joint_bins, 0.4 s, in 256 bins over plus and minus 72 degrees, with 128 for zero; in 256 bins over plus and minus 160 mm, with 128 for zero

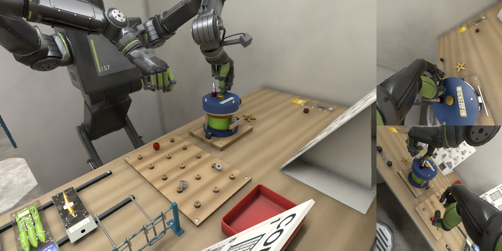R joints 125 27 -109 128 -104 61 -97, 384 -7 174, -1 0 -100, 91 42 0, 13, tips 18 27 106, 18 67 108, 6 43 74, -10 40 66, -22 39 60. L joints 120 20 -126 89 111 -105 165, 466 202 148, 0 1 -100, 34 -94 -1, 19, tips 15 -30 124, 24 -65 126, 6 -64 125, -10 -40 66, -21 -39 60. Torso joints 358. Base. Camera 920 -343 408, -67 55 -49, 66 75 -7

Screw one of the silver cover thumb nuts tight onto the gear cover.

128 128 128 128 128 128 128 36 128 128 128 128 128 128 128 128 128 128 128 128 128 128 128 130 131 129 138 117 132 115 31 128 127 128 128 132 128 128 131 128 128 128 128 128 128 128 128 128 128 128
